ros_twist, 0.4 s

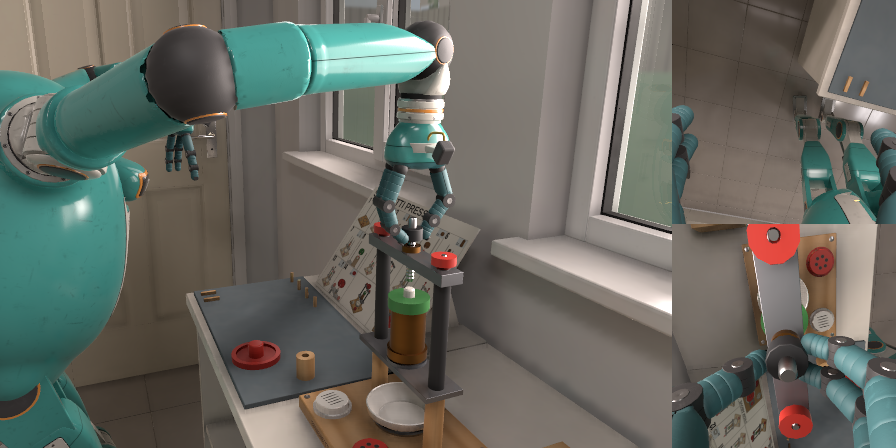R 400 -549 314, -2 1 -100, -97 25 2, 19, tips 0 -18 145, 12 20 146, -12 16 146. L 358 235 287, 0 -1 -100, 0 -100 1, 126, tips 0 75 145, 12 -74 147, -12 -74 147. Base. Camera -101 -1084 521, 55 79 -27, 82 -57 1

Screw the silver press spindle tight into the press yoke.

right_twist: {linear: {x: -0.003, y: -0.002, z: -0.004}, angular: {x: -0.04, y: 0.00, z: -2.07}}
right_gripper: {position: 0.005}
right_thumb: {thumb_x: 0.000, thumb_y: 0.000, thumb_z: 0.000}
right_index: {index_x: 0.000, index_y: 0.000, index_z: 0.000}
right_middle: {middle_x: 0.000, middle_y: 0.000, middle_z: 0.000}
left_twist: {linear: {x: 0.000, y: 0.000, z: 0.000}, angular: {x: 0.00, y: 0.00, z: 0.00}}
left_gripper: {position: 0.126}
left_thumb: {thumb_x: 0.000, thumb_y: 0.000, thumb_z: 0.000}
left_index: {index_x: 0.000, index_y: 0.000, index_z: 0.000}
left_middle: {middle_x: 0.000, middle_y: 0.000, middle_z: 0.000}
cmd_vel: {linear: {x: 0.000, y: 0.000}, angular: {z: 0.000}}
